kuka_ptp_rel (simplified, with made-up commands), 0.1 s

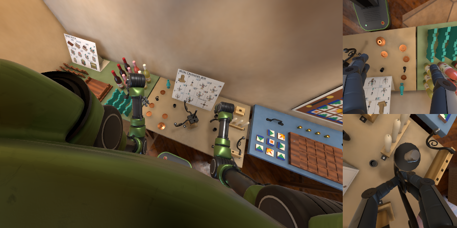R joints -8 8 86 0 -64 144, 567 -206 986, -1 -39 -92, -79 -57 25, 0, tips 0 -7 143, 12 5 146, -12 4 146. L joints 21 -2 126 -31 -99 -135, 403 401 1143, -1 -4 -100, 21 98 -4, 126, tips 0 75 145, 12 -74 147, -12 -74 147. Torso joints 844. Base. Camera 89 23 1828, 39 16 -91, 38 -92 0

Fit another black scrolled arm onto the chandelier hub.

R: PTP_REL {A1 -0.15, A2 0.04, A3 -0.06, A4 -0.15, A5 0.00, A6 0.16}
L: PTP_REL {A1 0.25, A2 0.06, A3 -0.16, A4 0.17, A5 0.14, A6 -0.11}
SET_base({forward 0.6, left 4.5, turn_left 0.01})
